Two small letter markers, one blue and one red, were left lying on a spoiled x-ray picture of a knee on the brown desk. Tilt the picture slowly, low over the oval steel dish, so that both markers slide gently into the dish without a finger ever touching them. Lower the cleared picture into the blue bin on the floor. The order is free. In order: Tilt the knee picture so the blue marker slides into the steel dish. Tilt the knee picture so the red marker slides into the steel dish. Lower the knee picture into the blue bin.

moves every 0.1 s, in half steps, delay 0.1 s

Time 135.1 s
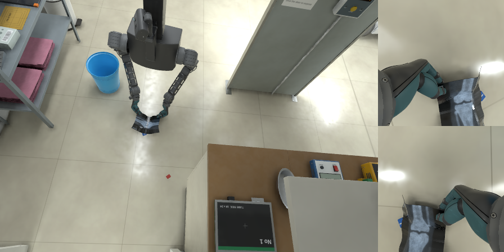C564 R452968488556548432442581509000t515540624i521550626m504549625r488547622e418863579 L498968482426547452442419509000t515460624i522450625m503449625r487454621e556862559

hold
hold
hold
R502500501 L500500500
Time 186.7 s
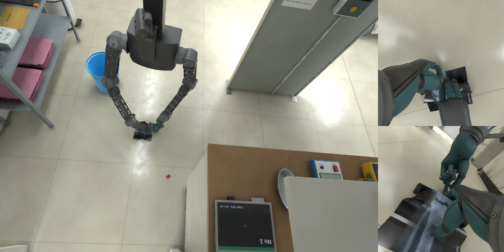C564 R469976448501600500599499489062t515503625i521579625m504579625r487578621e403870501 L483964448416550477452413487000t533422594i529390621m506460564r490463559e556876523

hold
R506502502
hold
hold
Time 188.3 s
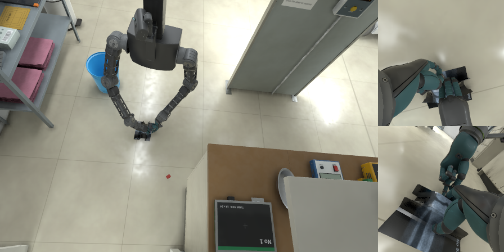C564 R466976448501600500599499489046t515513624i521574625m504574625r487577621e402870502 L480964448417550477452413487000t533422594i528390622m506460564r490463559e557876519

R489504504t500499500 L488500503i500499499e502500491
R488504503t500498500 L485500504e498500496
Rt500500501i500498500m500497500 L486500502
R492504504i500506500m500507500r500504500 L492500501
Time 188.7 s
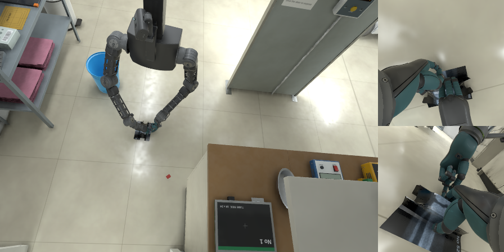C564 R465976448501600500599499489045t515514624i521573625m504573625r487577621e401870502 L478964449417550477452413487000t533422594i529390621m506460564r490463559e557876517

L497502500
L497502500
Rt500499499
Rt500499499i500502500m500501500
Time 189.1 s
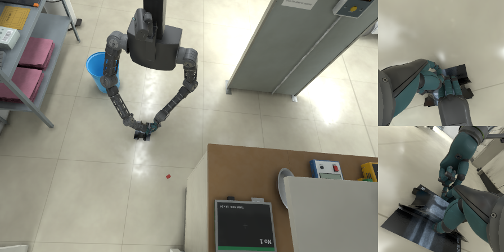C564 R465976448501600500599499489050t515514625i521579625m504579625r487581621e400870503 L477964449417550477452413486000t533422594i528390621m506460564r490463559e557876517

Ri500501500 Li501500500
Rt500498500
Li501500501
R499500502500500500500 L499500502500500500500
hold
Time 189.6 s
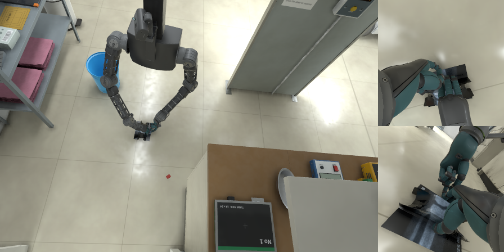C564 R465976448501600500599499489051t515514624i521580625m504580625r487581621e401870503 L477964449417550477452414486000t533422594i529390622m506460564r490463559e556877517

Li500499500
Li500498499
hold
Rt501502500i500498500m500498500r500498500
Rt500512500i500488500m500488500r500488500 L503500500
R498498499 L508498499
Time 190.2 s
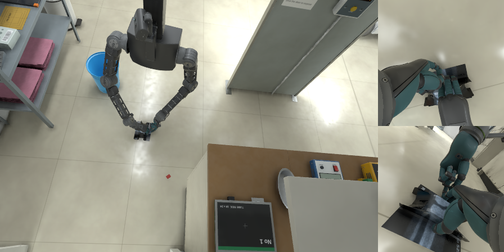C564 R465976448501600500599499489052t515513624i521580625m504580625r487581621e400870503 L477964449417550477451414486000t533422594i529390622m506460564r490463559e556877518

R500498500t500501500i500499500m500499500r500494500 L523494500
Rt500499500i500503500 L536490502i499500499
L547484508i499501500
Rt500505500i500497500m500498500 L552480514i500501500
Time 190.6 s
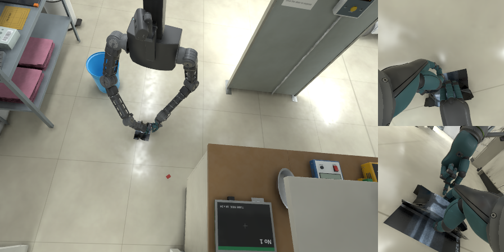C564 R464976448501600500599499489042t515518624i521574625m504575625r487572622e400870503 L482963449417550477451414486000t533422594i529389621m506460564r490463559e562875520

L552478517
L550476520
Rm500498500 L548476523e553478522
L549474524
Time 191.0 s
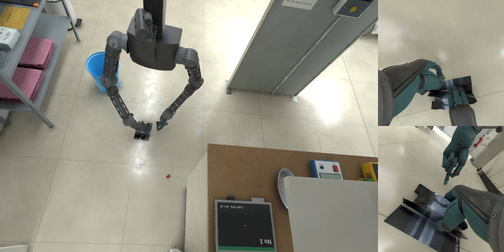C564 R465976448501600500599499489038t515520625i521573626m504573625r487572622e400870503 L491958452417550477451414486000t533422594i529390621m506460564r490463559e569873523

Rt500503500i500497500 L546476525
L540478523
L527484518
L516490512
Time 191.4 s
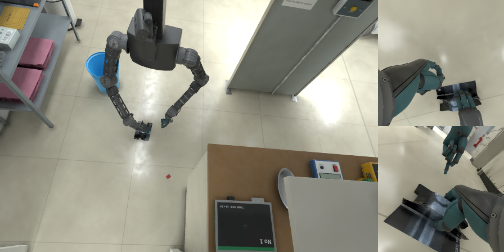C564 R465976448501600500599499489037t515520625i521572626m504572625r487572622e400870503 L502953457417551477451414487000t533422594i529390621m506460564r490463559e580867529

L508496506
hold
hold
hold
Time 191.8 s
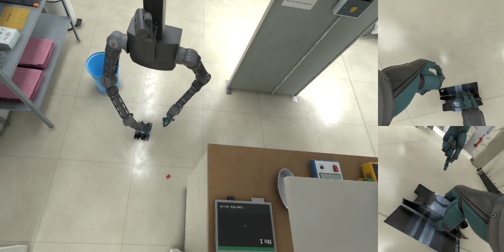C564 R464976448501600500599499489037t515520625i521572626m504572625r487572622e400870503 L503952458417550477451414487000t533422594i529390621m506460564r490463559e582866530

hold
hold
hold
hold
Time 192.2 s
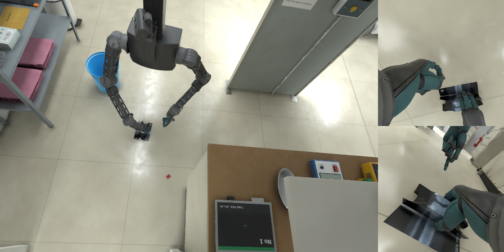C564 R465976448501600500599499489037t515520625i521572626m504572625r487572622e400870503 L503952458417550477452414487000t533422594i529390621m506460564r490463559e582866530

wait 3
R500498500
R500496500
R500492500
R500490500
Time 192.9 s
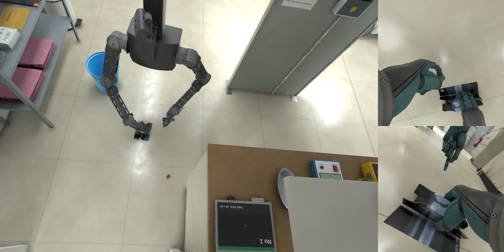C564 R465975448501600500599499489037t515520625i521572626m504572625r487572622e400870503 L503952458417550477452414487000t533422594i529390621m506460564r490463559e581866530

R500486500
R500482500
R498476499
R500472500
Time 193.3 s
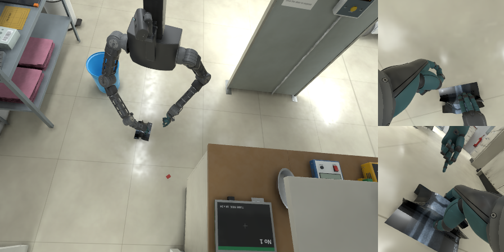C564 R465973448501600500599499489037t515520625i521572626m504572625r487572622e397869503 L503952458417550477452414487000t533422594i529390621m506460564r490463559e581866530

R500470500
R500470500
R499470502t501505499i500497499m500497500
R499470502
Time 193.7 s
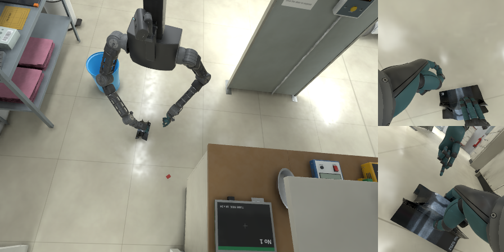C564 R464966448501600500599499489035t515522625i521571626m504572625r487572622e391868504 L503952458417550477452414487000t533422594i529390621m506460564r490463559e582866530

R500470500t500503499
R500470500i500499500
R500474500i499500500r500496500
R500478500m500499500
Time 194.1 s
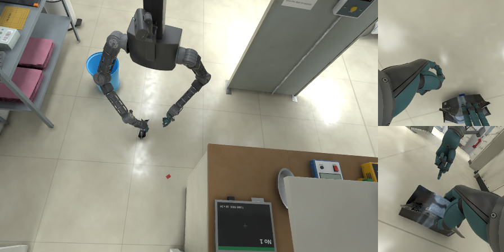C564 R464960448501600500599499489029t516525624i521568625m504569625r487572622e387866505 L503952458417550477452414487000t533422594i529390621m506460564r490463559e582866530

R501486498t500501500
R501492498
R500496500i501499500
Rt500498501i501501501
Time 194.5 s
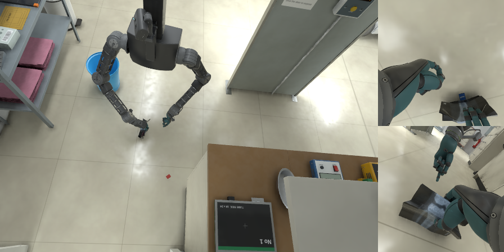C564 R465957448501600500599499489028t516526624i520569625m504568625r487568622e387866505 L503952458417550477452414487000t533422594i529390621m506460564r490463559e582866530

Rt500501500i501500500m500499500
Ri500499500
hold
R500500500500502500500i500498500
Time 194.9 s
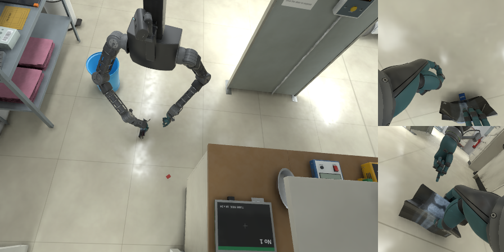C564 R464957448501600500599499489028t516526624i521569625m504568625r487568622e386866505 L503952458417550477452414487000t533422594i529390621m506460564r490463559e582866530

R498500499500506500500
R498500499500510500500t500501500
R498498499500516500500
R497498500500522500500
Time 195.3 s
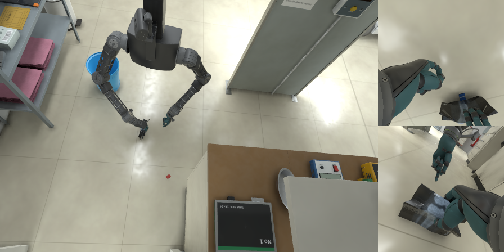C564 R464957448501600500599499485026t516527624i521567625m504567625r487568622e386866506 L503952458417550477452414487000t533422594i529390621m506460564r490463559e581866530

R496498499500528500500
R496498499500532500500
R494498498500534500500
R494498498500536500500t499500500
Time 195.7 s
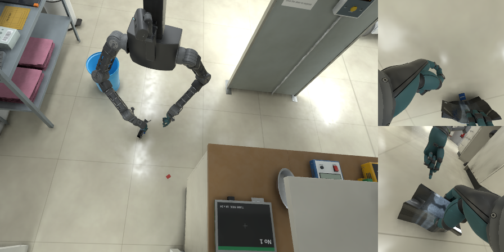C564 R463956448501600500593499464025t516527624i521567625m504567625r487568622e385867512 L503952458417550477452414487000t533422594i529390621m506460564r490463559e582866530

R496498499502536501500t499499500
R498498499502536501500
R497496498500536500500i500501500
R495496496499536502500
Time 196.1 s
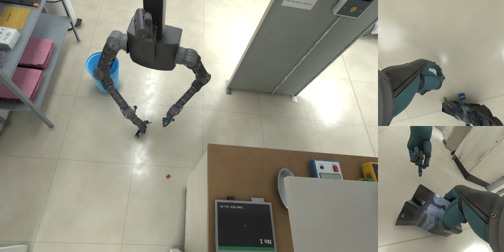C564 R462956447501600500581500442026t515526624i521567625m504567625r487568622e387870521 L503952458417550477452414487000t533422594i529390621m506460564r490463559e582866529

R497496498499536502500
R496498499500536500500t500501500i500499500
R497498498500536500500t500502500
R494498498499536502500
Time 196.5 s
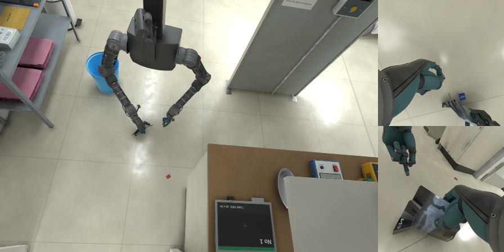C564 R462955447501600500566499425027t515526624i521568625m504567625r487568622e392873529 L503952458417550477452414487000t533422594i529390621m506460564r490463559e582866529

R495498496499536502500
R495496496500536500500
R496498499500536500500t500499500
R496498499502536501500e544504531
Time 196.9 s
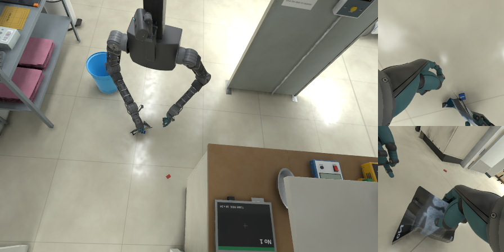C564 R461955446501600500545500410024t515528624i521567625m504567625r487568622e403876539 L503952458417550477452414487000t533422594i529390621m506460564r490463559e581866529

R496498499500536503500i500501500e533502520
R494496495499536502500e528502513
R495496496500534500500t500499500e529502512
R494498498500532500500e524502508
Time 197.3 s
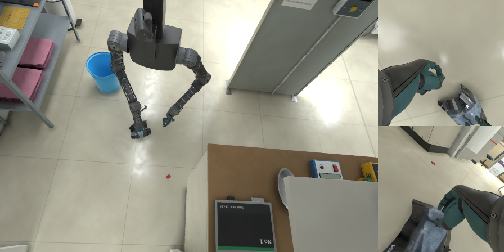C564 R459954446500600500517500401026t515527624i521567625m504567625r487568622e412876545 L503952458417550477452414487000t533422594i529390621m506460564r490463559e581866529

R497498500500526500500e516500502
hold
hold
hold
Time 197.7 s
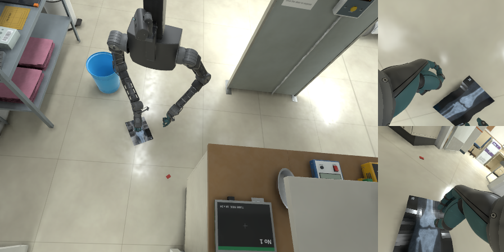C564 R459954446500600500503500400027t515526624i521568625m504567625r487568622e414876545 L503952458417550477451414487000t533422594i529390621m506460564r490463559e581866529

R500500500500500500500
hold
R499500502t500487500i500512500m500513500r500511500
R496500505t500476500i500524500m500524500r500524500e486498499
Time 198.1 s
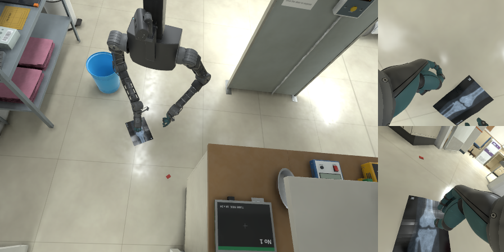C564 R459954446500600500503500400027t515526624i521568625m504568625r487568622e414876545 L503952458417550477452414487000t533422594i529390621m506460564r490463559e581866529

R489502512t501469501i500533500m500533500r501527501e476496502
R480504517500498500500r501520500
R472506527498492499500t500486499r500513499
R468510536496488499500r500508499
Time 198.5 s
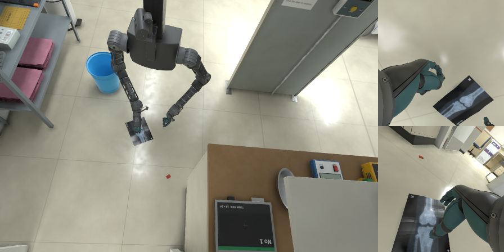C564 R456954449501600500504500400092t516495625i521602626m504601626r488596622e408875547 L503952458417550477452414487000t533422594i529390621m506460564r490463559e581866529

R464514541494482498500
R464518541491476498500r500503500
R464520535491472498500t500499500
R468522533490470497500
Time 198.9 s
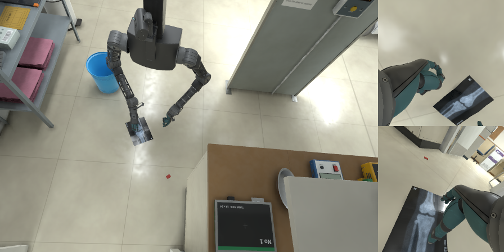C564 R450957456501600496515496401096t515491624i521603625m504602626r488603622e400873551 L503952459417550477452414487000t533422594i529390621m506460564r490463559e581866529

R470528530490470497500
R474534528491470498500
R478538523493476500500
R481540518494484498500
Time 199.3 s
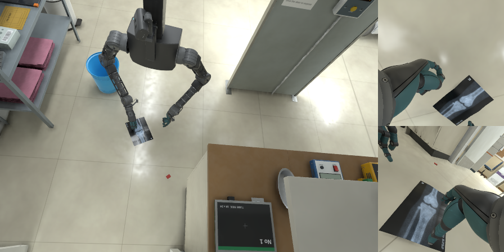C564 R444962462504599489536489407096t515491624i521603625m504602626r488604622e388868551 L503952458417550477452414487000t533422594i529390621m506460564r490463559e581866529

R488538513497492498500
R494534508
R498530503
R499524502
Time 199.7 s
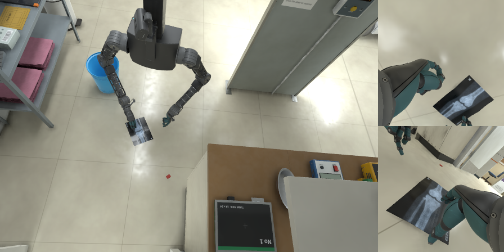C564 R441970465506599487543486411096t515491624i521603625m504602626r488604622e388869550 L503952458417550477452414487000t533422594i529390621m506460564r490463559e581866529

R499518502
R497512500
hold
hold
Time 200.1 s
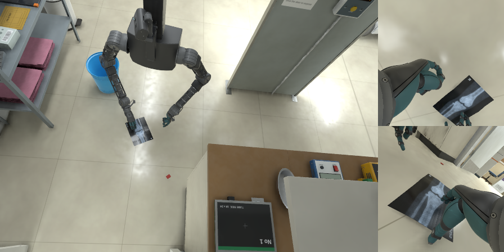C564 R441974465506599487543486411096t515491624i521603625m504602626r488604622e390870549 L503952458417550477452414487000t533422594i529390621m506460564r490463559e581866529

hold
R503502500
hold
R502502497
R503502492
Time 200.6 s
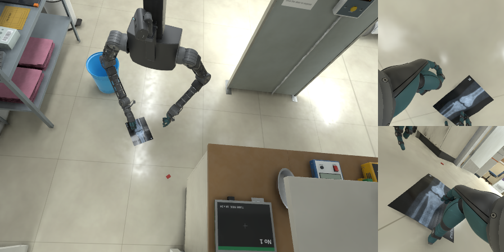C564 R441974465506599487543486411096t515491624i521603625m504602626r488604622e391870549 L503952458417550477452414487000t533422594i529390621m506460564r490463559e581866529

R507502490
R510502487
R512502484
R513502482
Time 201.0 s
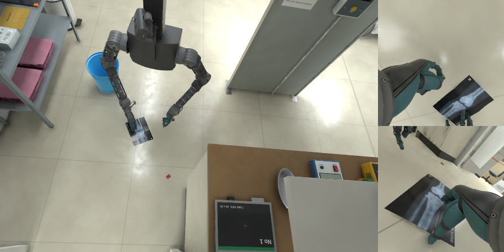C564 R443975462506599487543486411096t515490624i521603625m504602626r488604622e392871547 L503952458417550477452414487000t533422594i529390621m506460564r490463559e581866529

R514502481
R517500478
R518500476t500502501
R518502476t500503501
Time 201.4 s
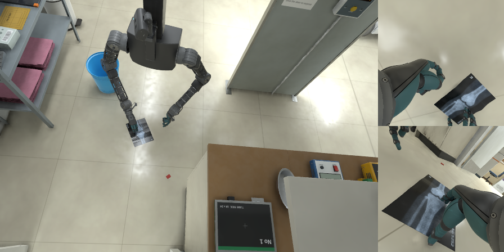C564 R446975458506599488543486411096t515489623i521603625m504602626r488604622e394872543 L503952458417550477452414487000t533422594i529390621m506460564r490463559e581866529

R517502478
R516500479t501503501
R514500481t501505502
R511502486
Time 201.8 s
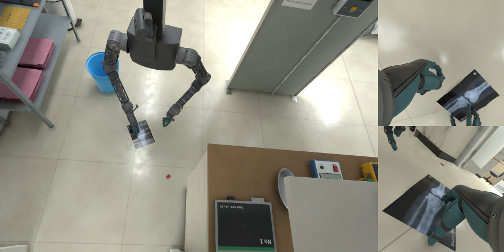C564 R449975454506599488543486411096t515490624i521603625m504602626r488604622e396874539 L503952458417550477452414487000t533422594i529390621m506460564r490463559e581866529

R506502492
R504500495
Rt501506502
Rt502506502
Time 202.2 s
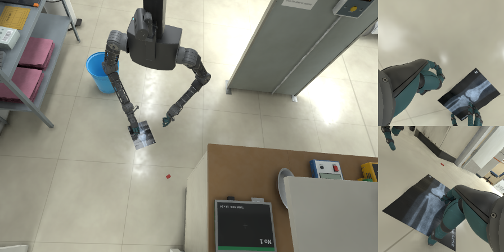C564 R449975453506599488543487411096t514489623i521603625m504602626r488604622e396874538 L503952459417550477452414487000t533422594i529390621m506460564r490463559e581866529

hold
hold
hold
hold
R501500498t501504501 L499500492
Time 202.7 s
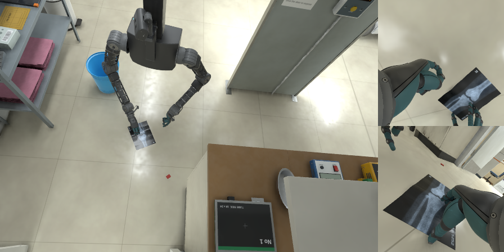C564 R449975453506599488543486411096t515491624i521603625m504602626r488604622e396874538 L503952458417550477452414487000t533422594i529390621m506460564r490463559e581866529

R501498498 L493498482
R501492498 L484498468
R502488497 L476498455
R504486495496500499500t500499500 L467496440500502500500
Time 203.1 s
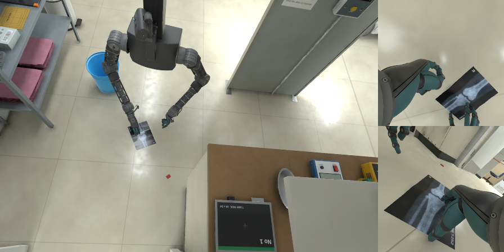C564 R450974453506599487543486411093t516495625i521603625m504602626r488604622e396874538 L500952453417550477451414487000t533422594i529390621m506460564r490463559e578868526

R505486494494500498500t499497499 L462496434500504500500
R508488493491500496500t499496499 L460498430500504500500
R510490493491500496500 L462500431500504500500e462518437
R512490494489500494500 L459500432499506502500
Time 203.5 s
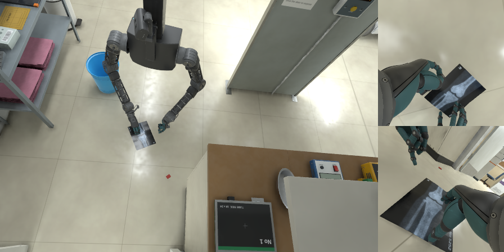C564 R451971451508598483542481411096t515492624i521603625m504602626r488604622e397874540 L493951441416550479452413488000t533422594i529390621m506460564r490463559e572872518

R512490491489500494500 L459502434499508502500
R512492491488500493500 L456504435500508500500
R510494490488500493500 L455508436500510500500
R512496491488500493500 L452512437499512502500
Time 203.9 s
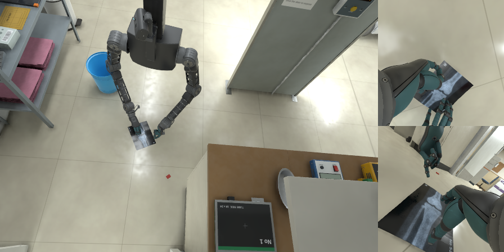C564 R454969449512596475542472413096t515491624i521603625m504602626r488604622e402875543 L484952427415549483452413490000t533422594i529390621m506460564r490463559e563875505

R511500488486500495500 L454514441499514502500
R512504491489500494500 L457518448500514503500
R510506493492500497500 L461522456500512503500
R508508493 L467526468499512502500
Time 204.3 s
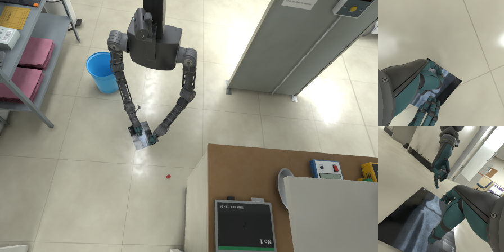C564 R456970447516593467540463416096t515491624i521603625m504602626r488604622e410876545 L474956415412547492453412495000t533422594i529390621m506460564r490463559e549874488

R505510496498500499500 L472528477499510502500
R501508498 L484528485500508500500
R502506501 L492524491
R500506500 L497518498
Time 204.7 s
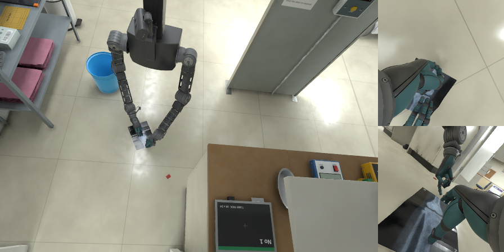C564 R457971446517593466540462417096t515491624i521603625m504602626r488604622e412876544 L470961411412547497453412498000t533422594i529390621m506460564r490463559e541871481

L497512500
L500506500
hold
Rt500501501
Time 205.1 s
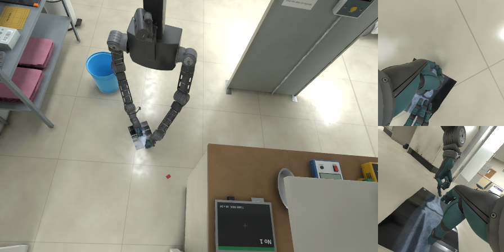C564 R457971446516593467540463416096t515490624i521603625m504602626r488604622e412876543 L469963411412547497453412498000t533422594i529390621m506460564r490463559e539871480

L502500501
hold
Rt501502501
L501502498
R500504500 L501504498
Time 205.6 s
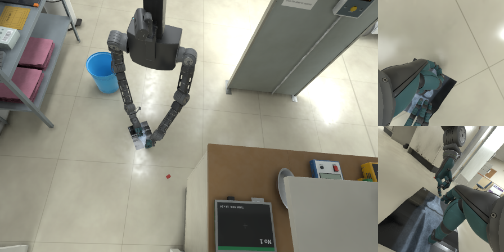C564 R457971446516593467540463416096t515491624i521603625m504602626r488604622e411876543 L470963412412547497453412498000t533422594i529390621m506460564r490463559e539871480

L500504500
L499504504
L498504506
L497504508
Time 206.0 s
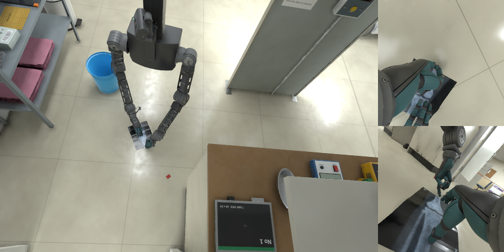C564 R457971446516593467540463416096t515491624i521603625m504602626r488604622e411876543 L470964412412547497453412498000t533422594i529390621m506460564r490463559e539871480

L494502511
L491502516
L491502518i499499500
L490502520
